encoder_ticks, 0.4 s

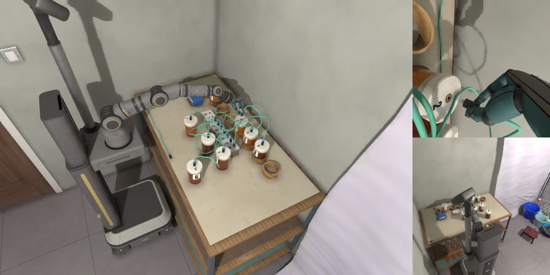R joints 5 67 -4 37 -27 27 -21, 758 -138 183, 22 -66 -72, 94 34 -2, 3, tips 16 27 105, 13 48 106, 6 38 52. Torso joints 566. Base. Camera 73 -1075 1187, 30 62 -73, 90 -43 0
2101,2808,2003,2468,1740,2351,1804,3,16,27,105,13,48,106,6,38,52,566,0,0,2048

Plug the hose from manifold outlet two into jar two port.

2019,2830,1867,2491,1678,2340,1949,0,16,39,102,16,37,102,6,38,53,566,0,0,2048
